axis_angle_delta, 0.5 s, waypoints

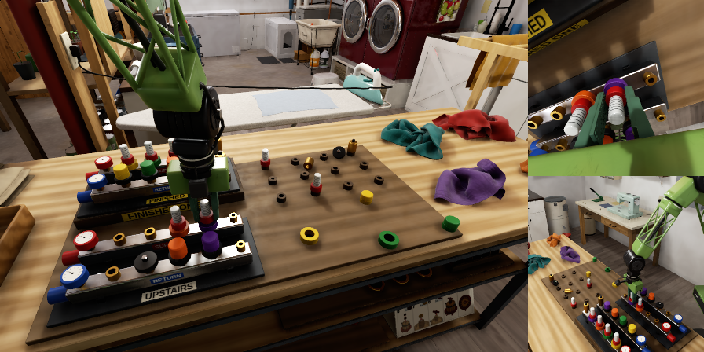R 640 126 940, -1 -1 -100, 44 -90 0, 29. Base. Camera 272 -136 1367, 76 27 -59, 33 -94 0

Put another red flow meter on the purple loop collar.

position: 0.0 0.0 0.0; rotation: 0.76 0.63 -0.13 0.1; gripper: 3.9
base: 0.0 0.0 0.0
